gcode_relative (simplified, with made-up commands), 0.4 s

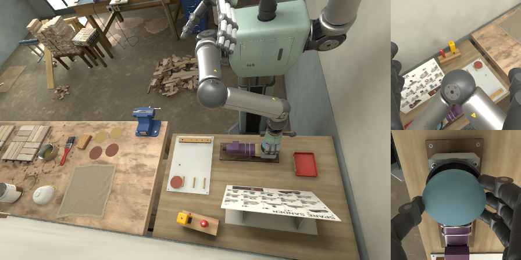R 382 49 127, 0 -1 -100, 100 4 0, 67, tips 0 -45 145, 23 33 146, 0 40 146, -23 33 146. L 388 -187 774, 69 -39 -61, -58 -80 -15, 126, tips 0 76 145, 23 -74 147, 0 -74 147, -23 -74 147. Base. Camera 824 -91 1087, -46 -24 -85, -12 97 -21

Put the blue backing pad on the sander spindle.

T1 G91 G1 X-0.1 Y0.1 Z-1.9 A0.0 B0.0 C0.0 S52.5
